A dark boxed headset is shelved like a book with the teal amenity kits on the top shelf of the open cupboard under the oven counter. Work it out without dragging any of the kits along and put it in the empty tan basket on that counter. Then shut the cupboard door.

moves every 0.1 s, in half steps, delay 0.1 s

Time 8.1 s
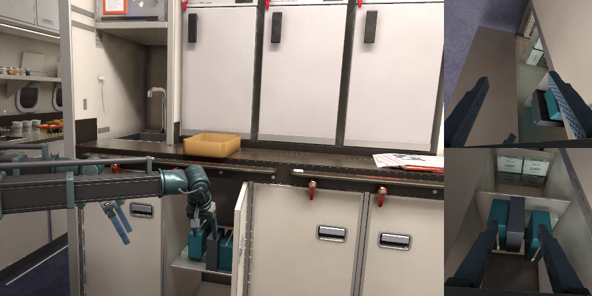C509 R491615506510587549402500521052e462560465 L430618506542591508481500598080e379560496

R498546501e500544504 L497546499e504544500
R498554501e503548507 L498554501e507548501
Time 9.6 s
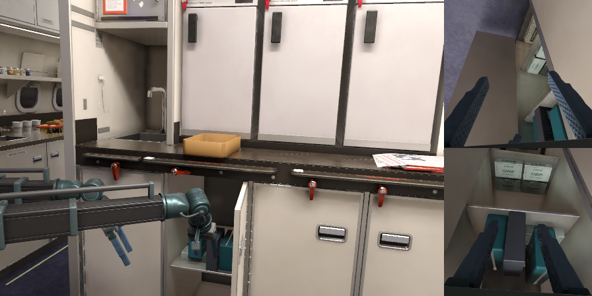C509 R492632511510587549402500522052e462578469 L430635506541591508481500598080e379578496

R517496584
R516496578
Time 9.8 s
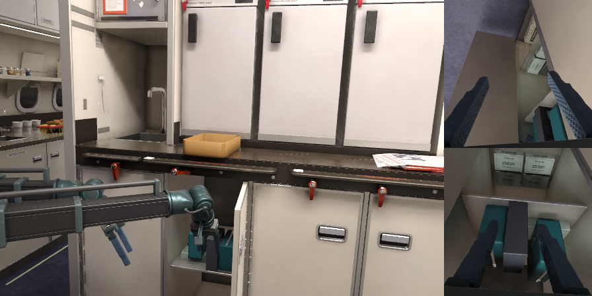C509 R494632520511587549403499522052e464578476 L430635506541591508481500598080e379578496

R513496562
R509496546
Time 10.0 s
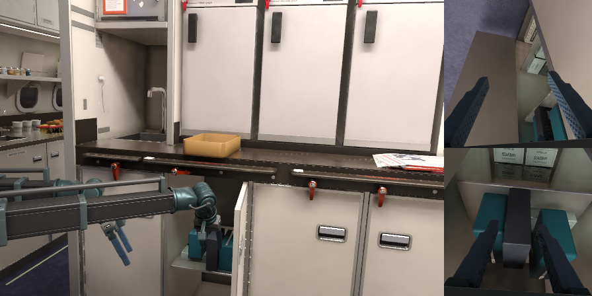C509 R496632528511587549403499522052e467578484 L430635506541591508481500598080e379578496

R506496528
hold
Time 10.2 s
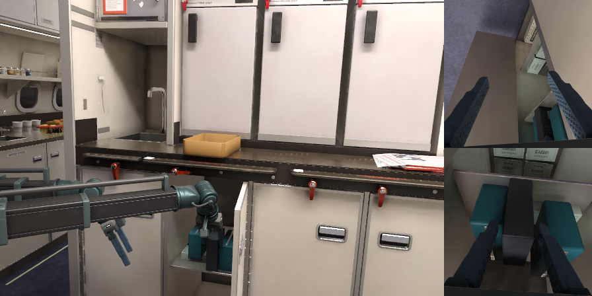C509 R497632532511587549403500522052e468578488 L430635506542591508481500598080e379578496

hold
hold
